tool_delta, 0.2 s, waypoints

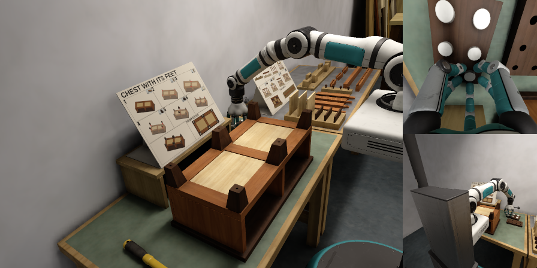R 120 682 1348, 0 100 0, 1 0 -100, 34, tips 0 -25 147, 24 -8 147, 15 21 146, -15 20 147, -24 -8 147. Base. Camera 1457, -5 46 89, 99 11 0

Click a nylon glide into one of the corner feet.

R500500503500500500492t500505500i495502500m498496500r503496500l505501500 B500500500
